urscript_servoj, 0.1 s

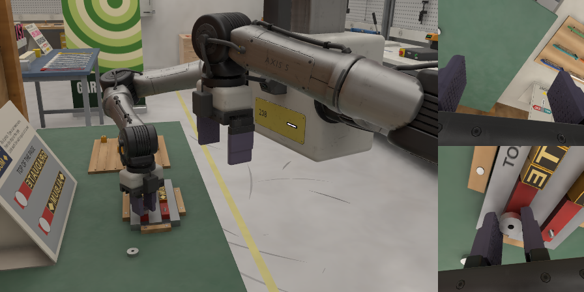R joints 80 34 -99 118 75 -81 -19, 413 -97 43, 0 0 -100, -96 -27 0, 24. L joints 107 59 -83 127 110 -101 71, 380 252 309, 0 0 -100, 0 100 0, 94. Torso joints 331. Base. Camera 706 846 551, -44 -83 -34, -88 47 0
servoj([1.3891, 0.5858, -1.7297, 2.0614, 1.3109, -1.4184, -0.3341]) # right
rq_move(189) # right
servoj([1.8714, 1.0345, -1.4529, 2.2208, 1.9272, -1.7712, 1.2326]) # left
rq_move(0) # left
set_torso([0.331])
set_base([0.000, 0.000, 0.0000])

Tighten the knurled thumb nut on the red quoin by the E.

servoj([1.3560, 0.5910, -1.6915, 2.0596, 1.2979, -1.4474, 0.1607]) # right
rq_move(213) # right
servoj([1.8721, 1.0331, -1.4526, 2.2198, 1.9280, -1.7714, 1.2331]) # left
set_base([0.000, 0.000, -0.0003])
